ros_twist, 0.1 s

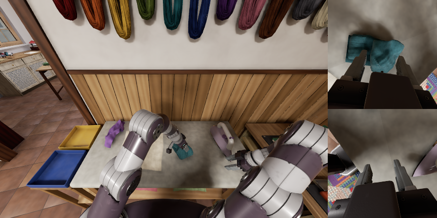R 348 -383 962, 23 45 -86, 89 -46 -1, 50. L 470 -132 949, 17 -40 -90, -80 -59 11, 67. Base. Camera 50 -2 1623, 77 0 -63, 0 -100 0

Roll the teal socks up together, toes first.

right_twist: {linear: {x: 0.000, y: 0.000, z: 0.000}, angular: {x: 0.00, y: 0.00, z: 0.00}}
right_gripper: {position: 0.050}
left_twist: {linear: {x: -0.058, y: -0.018, z: -0.007}, angular: {x: 0.12, y: -0.42, z: -0.08}}
left_gripper: {position: 0.064}
cmd_vel: {linear: {x: 0.000, y: 0.000}, angular: {z: 0.00}}
